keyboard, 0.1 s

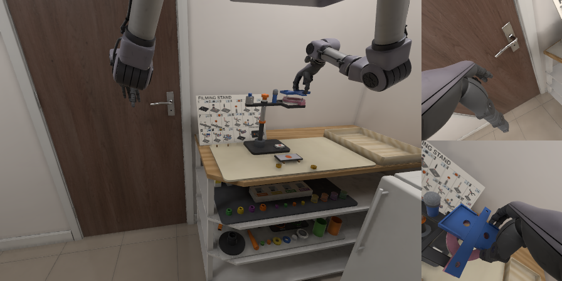R 468 147 1040, -2 100 -1, -20 0 98, 61, tips 14 8 124, 24 84 125, 5 84 125, -12 43 56, -28 40 50. L -368 199 957, 0 100 0, 19 0 -98, 96, tips 15 12 123, 26 -105 124, 5 -106 125, -16 -106 122, -40 -102 103. Base. Camera 471, 0 38 92, 100 -1 0

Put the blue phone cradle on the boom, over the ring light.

R> a1 f5 x15
